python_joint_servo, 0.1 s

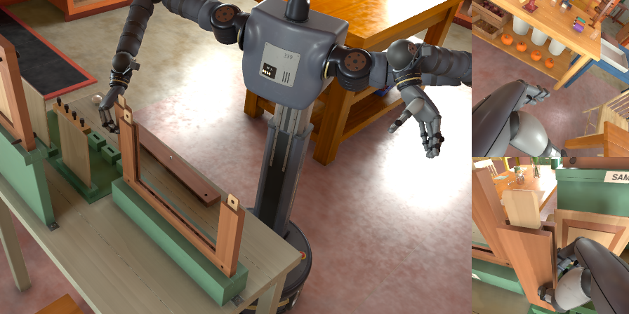R joints 60 99 -90 117 92 -11 38, 442 -378 192, 17 59 -79, 96 -27 0, 19, tips 16 29 124, 21 63 126, 3 63 125, -12 58 122, -27 59 109. L joints 54 111 -18 138 75 -97 161, 374 470 515, 84 5 -54, 25 -92 31, 96, tips 15 12 123, 21 -106 124, 4 -106 125, -13 -107 122, -28 -104 102. Torso joints 838. Base. Camera 1399 510 1194, -69 -33 -65, -51 86 10
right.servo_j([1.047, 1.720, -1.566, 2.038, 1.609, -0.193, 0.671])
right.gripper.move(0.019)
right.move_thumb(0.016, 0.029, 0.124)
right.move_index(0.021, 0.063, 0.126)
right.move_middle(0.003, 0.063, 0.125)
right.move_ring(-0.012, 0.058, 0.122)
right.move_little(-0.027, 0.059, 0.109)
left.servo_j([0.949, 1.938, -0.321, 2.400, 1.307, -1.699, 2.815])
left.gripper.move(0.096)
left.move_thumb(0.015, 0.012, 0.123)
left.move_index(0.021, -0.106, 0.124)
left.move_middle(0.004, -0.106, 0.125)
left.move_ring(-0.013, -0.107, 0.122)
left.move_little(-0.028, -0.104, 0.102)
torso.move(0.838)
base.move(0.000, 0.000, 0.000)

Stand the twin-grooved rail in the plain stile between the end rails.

right.servo_j([1.056, 1.732, -1.519, 2.117, 1.473, -0.250, 0.849])
right.gripper.move(0.005)
right.move_thumb(0.017, 0.049, 0.117)
right.move_index(0.020, 0.050, 0.122)
right.move_middle(0.004, 0.058, 0.123)
right.move_ring(-0.012, 0.054, 0.120)
left.servo_j([0.952, 1.940, -0.325, 2.400, 1.307, -1.697, 2.814])
